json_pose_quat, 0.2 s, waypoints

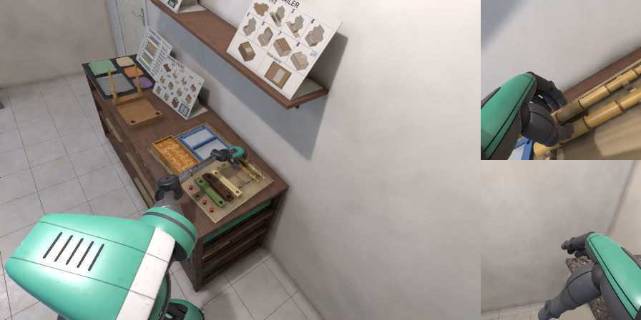R 531 -55 340, 10 64 -76, 84 36 41, 96, tips 15 -12 123, 21 106 124, 4 106 125, -13 107 122, -28 104 102. L 98 908 70, 19 35 -92, -42 -82 -40, 30, tips 15 -24 125, 21 -69 126, 4 -69 125, -12 -70 121, -27 -72 109. Base. Camera 310 -143 1191, -14 68 -72, 94 32 12
{"right": {"position": [0.531, -0.055, 0.340], "rotation": [0.120, -0.467, -0.815, -0.321], "gripper": 0.096, "thumb": [0.015, -0.012, 0.123], "index": [0.021, 0.106, 0.124], "middle": [0.004, 0.106, 0.125], "ring": [-0.013, 0.107, 0.122], "little": [-0.028, 0.104, 0.102]}, "left": {"position": [0.098, 0.908, 0.070], "rotation": [0.199, -0.951, 0.230, -0.050], "gripper": 0.030, "thumb": [0.015, -0.024, 0.125], "index": [0.021, -0.069, 0.126], "middle": [0.004, -0.069, 0.125], "ring": [-0.012, -0.070, 0.121], "little": [-0.027, -0.072, 0.109]}, "base": [0.000, 0.000, 0.000]}

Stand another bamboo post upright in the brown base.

{"right": {"position": [0.530, -0.055, 0.341]}, "left": {"position": [0.097, 0.906, 0.030], "rotation": [0.195, -0.952, 0.229, -0.051], "middle": [0.004, -0.070, 0.125], "little": [-0.027, -0.071, 0.109]}, "base": [0.000, 0.000, -0.001]}
